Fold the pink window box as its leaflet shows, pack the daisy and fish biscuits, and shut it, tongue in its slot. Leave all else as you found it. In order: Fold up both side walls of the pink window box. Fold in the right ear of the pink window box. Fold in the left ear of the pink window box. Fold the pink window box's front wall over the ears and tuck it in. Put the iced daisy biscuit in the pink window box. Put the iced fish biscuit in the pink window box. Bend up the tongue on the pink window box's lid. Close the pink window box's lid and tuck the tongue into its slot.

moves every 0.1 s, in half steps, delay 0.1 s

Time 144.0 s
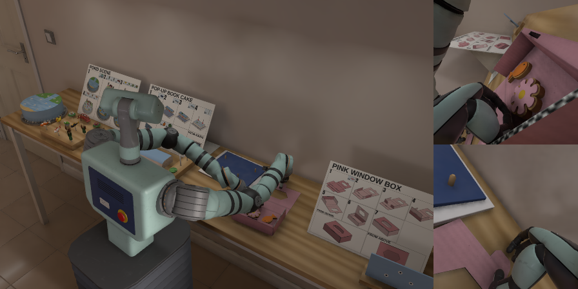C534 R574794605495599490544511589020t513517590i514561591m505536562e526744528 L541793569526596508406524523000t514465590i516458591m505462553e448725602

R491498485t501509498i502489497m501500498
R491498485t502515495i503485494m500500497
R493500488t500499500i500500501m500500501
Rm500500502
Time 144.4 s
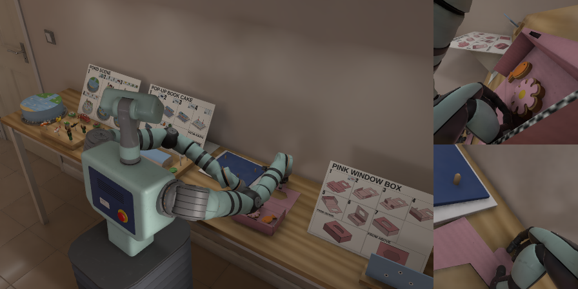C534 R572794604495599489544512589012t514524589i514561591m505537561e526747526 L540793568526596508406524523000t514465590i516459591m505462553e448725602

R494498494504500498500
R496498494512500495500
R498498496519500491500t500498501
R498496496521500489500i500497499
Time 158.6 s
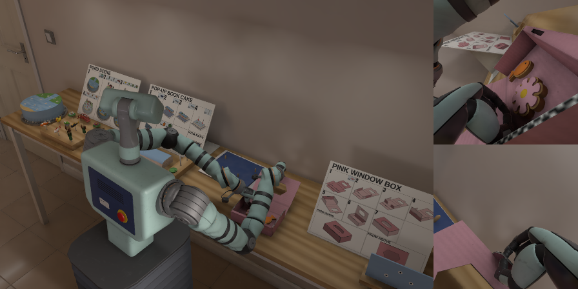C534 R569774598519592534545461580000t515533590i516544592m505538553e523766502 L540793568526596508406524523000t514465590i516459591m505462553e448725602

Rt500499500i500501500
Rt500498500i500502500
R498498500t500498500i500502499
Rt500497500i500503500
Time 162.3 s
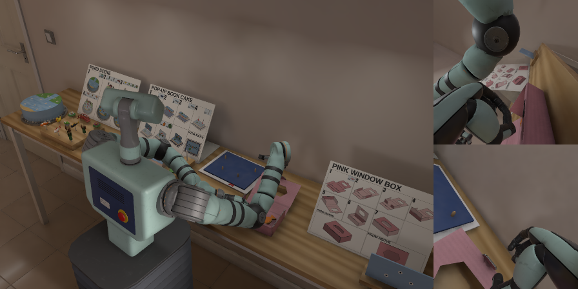C534 R568766596501600503544497590028t513511590i513567591m505537562e530753513 L527777545560579513421556526000t514465590i516459591m505462553e438742604

hold
Rt501499501i500502502m500500501
Rt501496507i500507509m499501512
Rt502489512i502514513m498510529
Rt500483511i503517509m498536539
Rt499483506i505513504m499545530
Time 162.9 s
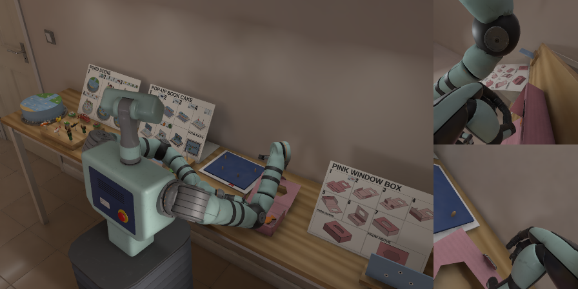C534 R568766596501600503544497590051t514501602i514582604m504547592e530753513 L527777545560579513421556526000t514465590i516459591m505462553e438742604

Rt500489502m500540514
Rt499495500i502502500m500523502
Rm500511499
hold
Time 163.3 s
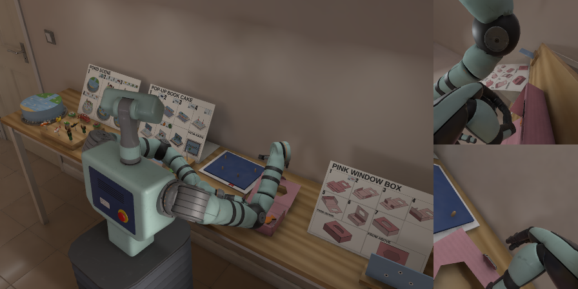C534 R568766596501600503544497590081t513490603i518587605m503587605e530753513 L527777545560579513421556526000t514465590i516459591m505462553e438742604

Rm500502500
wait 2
R498500502t500502501i500501500m500499500 L498498498
R504520508t500505501i500498500m500495500 L506504492
R507540514498498500500t500508501i500496500m500492500 L513510487
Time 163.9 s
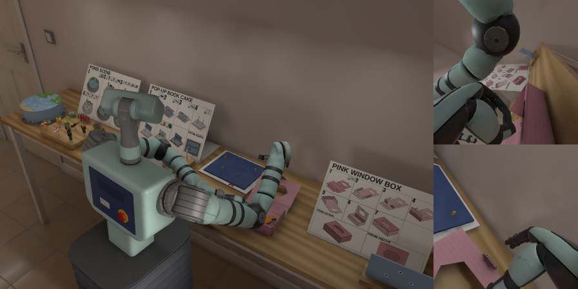C534 R569767597501600503544497590081t513490604i517586605m503589605e530753514 L528777544560579513421556526000t514465590i516459591m505462553e439742603

R507546512t500505501i500496500m500490500 L513512487
R506544508498498500500t500506500i500494500m500494500 L509512488498500498500
R502536502498498500500t500509500i500490500m500495500 L502510494
R498530500498498502500t500508499i500495500m500495500 L498514498
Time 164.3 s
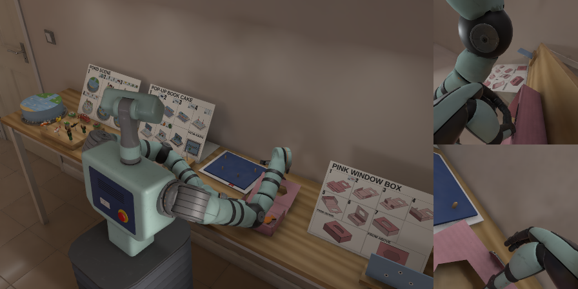C534 R571776599501600501543499590070t513497605i517581605m503580605e529753515 L531779542561579513422556526000t514465590i516459591m505462553e440744600

R494526494494498504500t500506499i500496500m500495500 L498518500t504483488i504516487
R491524485492498504500i500497500m500495500 L500522500t503486490i503514489
R485518475490500503500t500503500i500496500m500498500 Lt503489492i503513491m500500501
R480504465490500505500t500514499i500490499m500495499 L504520502i503512492
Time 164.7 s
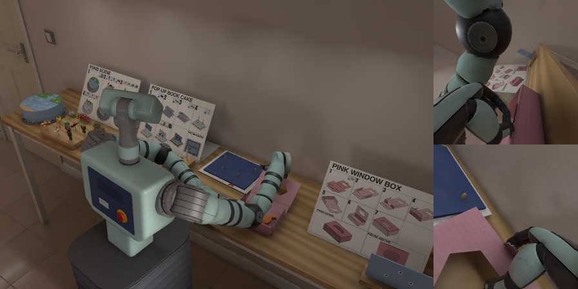C534 R569783597499600497541503591055t513506605i517574605m503574605e528754514 L530780542560579513422556526000t513463590i516457592m505462553e440744599

R469454448496498504500t500503500i500498500m500499500 Lt503489491i503514490m500501502
R458404428502496500500t500497500i500502500 Lt503488491i503515490
R449380409502496498500i501503500 Lt504488490i504516489
R443380401502494500500i501499501e512506461
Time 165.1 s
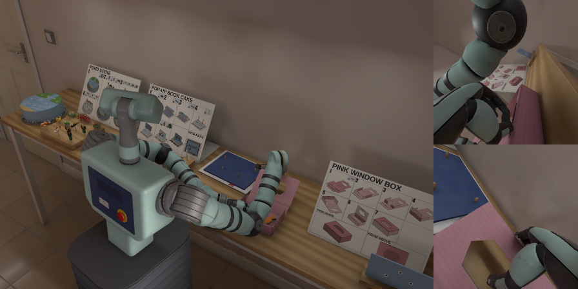C534 R561770584498600495540506591051t513510605i517574605m503572605e528760504 L530780542560579512421555526000t513462590i516456591m505463555e440744599

R449416409504492498500i501498501e508508456 Lt505490492i503515491
R458458424506492498500e503514446 Lt505490492
R464480432508490498500i500498500e497518440 Lt505491492i503514491
R465490436508490498500i500498500e493520440 Lt505492493i503513492
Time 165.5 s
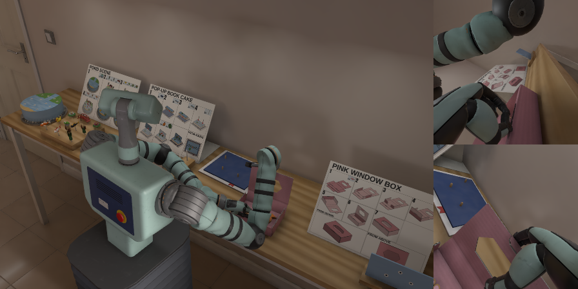C534 R550755567501600499536500593053t513507605i518573606m503572605e529762496 L530780541560579513421556526000t512462590i516456591m505463555e440744599

R467498440506488500500e491518441 Lt505491493
R471504442502486500500i500498500e489514443 Li503514491
R475508449500486500500e485514449
R476512455502486502500e480516455
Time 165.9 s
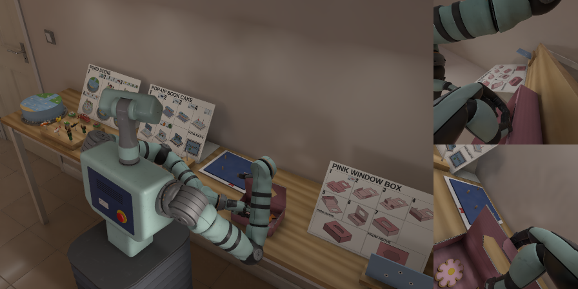C534 R542755553502600505526495596053t513507605i518573606m503572605e525767481 L530780541560579513421556526000t511462590i516456591m505463555e440744599

R482516463502490502500i500497500e476518463 Li503513492
R485518471502494500500e471520472
R487518477502496500500i500496500
R489520479502496500500
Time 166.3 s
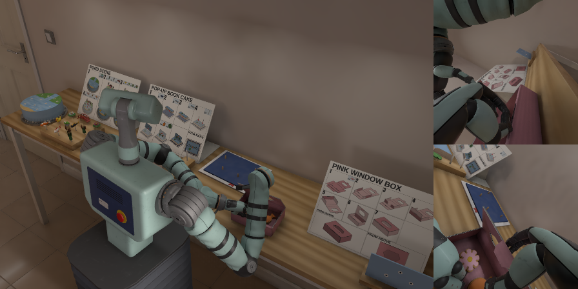C534 R538759545502600507520492598054t513507605i518573605m503572605e518772474 L530780541560579513421556526000t511462590i516456591m505463555e440744599

R491518481496496502500
R493516484488498503500i500496500
R493516488484500503500
R493516490484500503500i500495499
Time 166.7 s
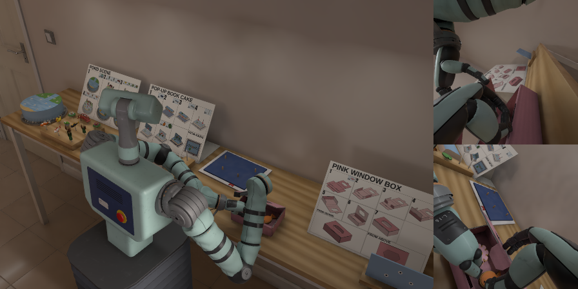C534 R536763541501600502518497598053t513507605i518573605m503572605e518772469 L530780541560579513421556526000t511462590i516456591m505463555e440744599

R496508492
Lt505492493
Lt506493494i503512493
Ri501498501 Lt506498498i501505497m500500501
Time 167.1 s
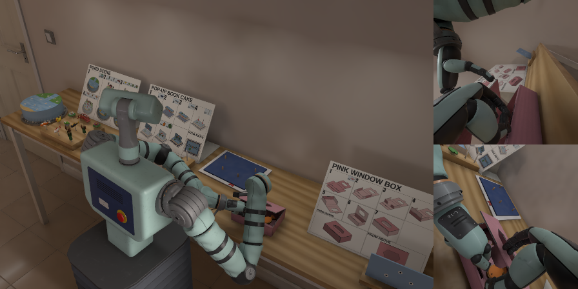C534 R535765540500600497518503598052t513507605i518570604m503572605e519771468 L530781541560579513421556526000t509460588i517460589m505463555e440745599

Lt505505504i499496503m500500504
Lt505505504m500500505
Ri500499500 Lt506502502i500500501m500500505
Lt506500501i500503499m500500502
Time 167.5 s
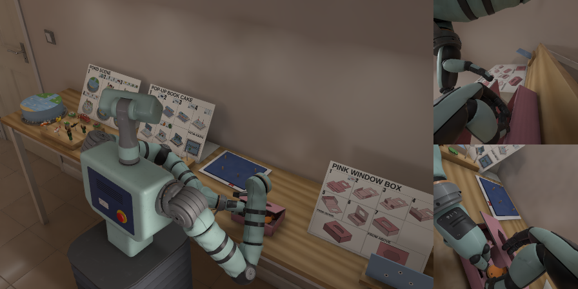C534 R535764540500600497518503598052t513507605i518570605m503572605e519770468 L530781541560579513421556526000t509460588i516459591m505464559e440745599

Ri500500501 Lt506501501i500502499
Ri500501500 Lt506505503i500499501m500500501
hold
Lm500500502
Lt506504502
hold
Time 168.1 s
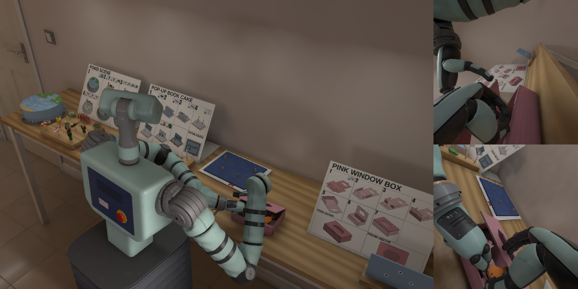C534 R535764540500600497518503598052t513507605i518571605m503572605e519770468 L530781541560579513421556526000t509460588i517459591m505464561e440745599

Ri500501500
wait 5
Ri501501500
hold
hold
hold
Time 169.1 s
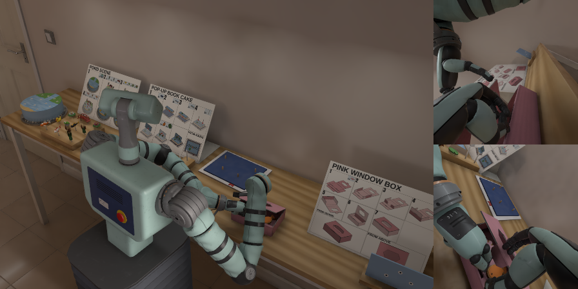C534 R535765540500600497518503598053t513507605i518573605m503572605e519770468 L530781541560579513421556526000t509460588i517459591m505464562e440745599

hold
Ri500500501
Ri500499501
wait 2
R500504500i499499500e494506504 L498500500
R500506498e490508503 L488490495500498500500
